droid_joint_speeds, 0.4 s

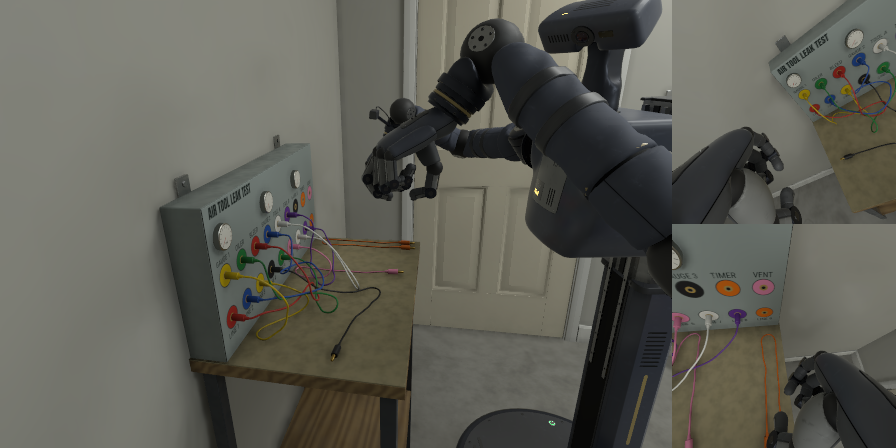R joints 56 69 -35 119 79 -97 91, 468 -300 1050, -8 52 -85, 70 -58 -42, 11, tips 17 28 106, 17 66 108, 6 43 74, -10 40 66, -22 39 60. L joints 94 68 -53 119 83 -101 46, 457 303 1188, 0 0 -100, -100 1 0, 11, tips 18 -28 106, 17 -66 108, 6 -43 74, -10 -40 66, -22 -39 59. Torso joints 681. Base. Camera 505 865 1369, 8 -93 -35, -100 -7 -5

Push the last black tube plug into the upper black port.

[0.00, 0.00, 0.00, 0.00, 0.00, 0.01, -0.01, 0.89, 0.000, 0.000, 0.000, 0.000, 0.000, 0.000, 0.000, 0.000, 0.000, 0.000, 0.000, 0.000, 0.000, 0.000, 0.000, 0.00, -0.01, 0.00, 0.00, 0.00, 0.00, 0.01, 0.89, 0.000, 0.000, 0.000, 0.000, 0.000, 0.000, 0.000, 0.000, 0.000, 0.000, 0.000, 0.000, 0.000, 0.000, 0.000, 0.000, 0.000, 0.000, 0.451]
